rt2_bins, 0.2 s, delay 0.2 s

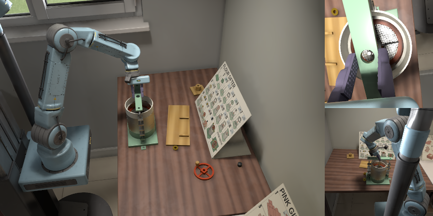R 436 173 246, 0 -50 -86, -100 0 0, 29. Camera 468 -950 1153, 6 74 -67, 99 -12 -4

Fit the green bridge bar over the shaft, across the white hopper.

0 128 128 124 128 128 128 253
